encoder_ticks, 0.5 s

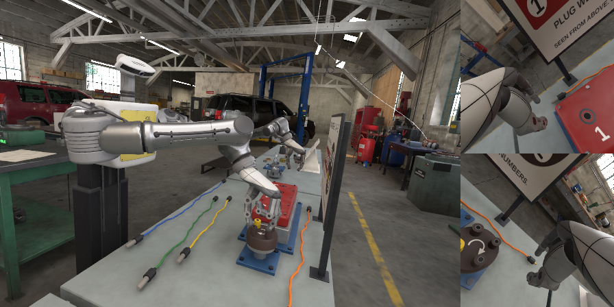R joints 74 53 -60 78 -125 74 -142, 764 -249 175, -1 -20 -98, 100 -1 -1, 22, tips 14 23 134, 17 75 135, 7 47 80, -11 44 72. L joints 56 54 -36 85 53 -77 30, 786 376 202, -2 3 -100, -100 4 2, 18, tips 15 -26 134, 17 -73 135, 7 -47 80, -11 -43 71. Torso joints 739. Base. Camera 871 -805 461, -34 92 -18, 93 36 8
2893,2655,1363,2934,631,2889,435,22,14,23,134,17,75,135,7,47,80,-11,44,72,2687,2661,1642,3020,2655,1173,2390,18,15,-26,134,17,-73,135,7,-47,80,-11,-43,71,739,0,0,2048

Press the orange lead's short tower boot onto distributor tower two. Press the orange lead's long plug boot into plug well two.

2885,2559,1323,2663,574,2759,292,22,14,24,134,17,77,135,7,47,80,-11,44,71,2753,2500,1566,2707,2591,1332,2302,22,14,-24,134,16,-78,135,7,-47,80,-11,-43,71,739,0,0,2048
